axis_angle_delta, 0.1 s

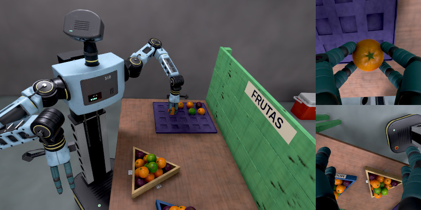R 402 -316 324, 0 0 -100, -96 29 0, 112, tips 19 -66 131, 19 66 131, -19 66 131, -19 -66 131. L 239 437 145, -1 1 -100, 72 -69 -1, 35, tips 19 26 131, 19 -26 131, -19 -26 131, -19 26 131. Base. Camera 891 -398 928, -56 59 -58, 68 73 8

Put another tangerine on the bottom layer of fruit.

right position: 0.0 0.0 0.0
left position: 3.7 -5.5 0.6; rotation: -0.16 -0.19 -0.97 2.1; gripper: 2.0; thumb: 0.0 -0.6 -0.1; index: 0.0 0.8 -0.2; middle: 0.0 0.8 -0.2; ring: 0.0 -0.8 -0.2
base: 0.0 0.0 0.0
